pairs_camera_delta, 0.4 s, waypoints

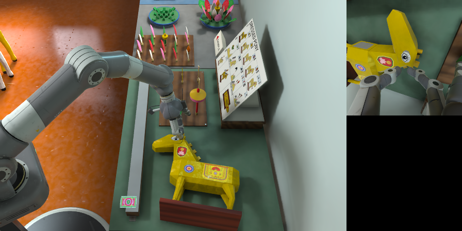R 32 75 1451, 30 82 50, 12 -55 83, 14, tips 0 -19 176, 30 124 158, 0 18 178, -30 125 157. Base. Camera 1266, -1 -63 -78

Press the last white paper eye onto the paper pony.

position x=+2 y=+6 z=-2 grip=+2 thumb thumb_x=+0 thumb_y=-1 thumb_z=+0 index index_x=+0 index_y=+1 index_z=-1 middle middle_x=+0 middle_y=+1 middle_z=+0 ring ring_x=+0 ring_y=+0 ring_z=+0
